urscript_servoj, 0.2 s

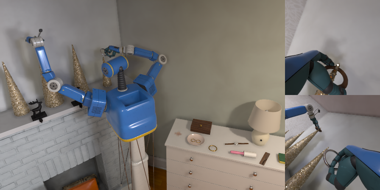R joints 94 84 -31 129 84 -49 52, 401 -39 873, 54 54 -65, 46 46 76, 0, tips 18 37 106, 19 53 107, 6 45 62. L joints 109 77 -23 59 61 -86 75, 542 464 1080, 80 -51 -31, -57 -82 -11, 78, tips 15 0 125, 21 -88 126, 4 -98 125. Torso joints 942. Base. Camera -1412 621 1550, 76 -42 -50, -51 -86 -6
servoj([1.6469, 1.4624, -0.5472, 2.2593, 1.4604, -0.8471, 0.9108]) # right
rq_move(255) # right
set_thumb([0.018, 0.037, 0.106]) # right
set_index([0.019, 0.053, 0.107]) # right
set_middle([0.006, 0.045, 0.062]) # right
servoj([1.9036, 1.3516, -0.3928, 1.0255, 1.0671, -1.5047, 1.3065]) # left
rq_move(48) # left
set_thumb([0.015, 0.000, 0.125]) # left
set_index([0.021, -0.088, 0.126]) # left
set_middle([0.004, -0.098, 0.125]) # left
set_torso([0.942])
set_base([0.000, 0.000, 0.0000])

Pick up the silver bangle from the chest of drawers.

servoj([1.6445, 1.4633, -0.5476, 2.2585, 1.4602, -0.8448, 0.9090]) # right
set_thumb([0.019, 0.046, 0.102]) # right
set_index([0.022, 0.039, 0.095]) # right
servoj([1.8122, 1.3885, -0.3774, 1.0908, 1.1298, -1.5674, 1.2436]) # left
rq_move(87) # left
set_thumb([0.015, -0.007, 0.125]) # left
set_middle([0.005, -0.091, 0.126]) # left
